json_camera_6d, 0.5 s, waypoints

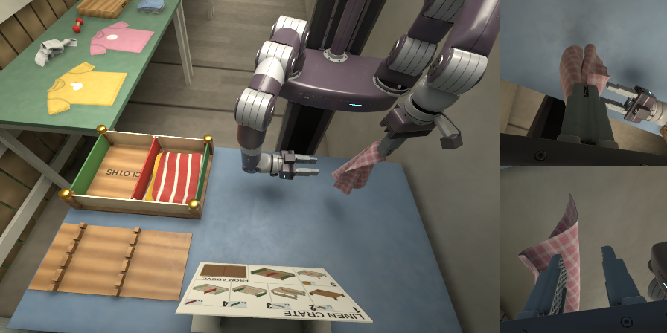R 228 0 826, 100 6 4, 3 -83 56, 40. L 345 -44 592, -6 55 83, -98 10 -14, 2. Base. Camera 1644, 6 -55 -83
{"right": {"position": [0.228, 0.000, 0.826], "rotation": [-0.069, 0.554, 0.829, 0.025, -0.830, 0.557], "gripper": 0.040}, "left": {"position": [0.345, -0.044, 0.592], "rotation": [0.163, 0.828, -0.536, -0.985, 0.101, -0.144], "gripper": 0.002}, "base": [0.000, 0.000, 0.000]}

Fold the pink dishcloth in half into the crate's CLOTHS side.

{"right": {"position": [0.228, 0.000, 0.826], "rotation": [-0.069, 0.554, 0.829, 0.025, -0.830, 0.557], "gripper": 0.040}, "left": {"position": [0.350, -0.046, 0.595], "rotation": [0.423, 0.771, -0.476, -0.904, 0.321, -0.282], "gripper": 0.000}, "base": [0.000, 0.000, 0.000]}
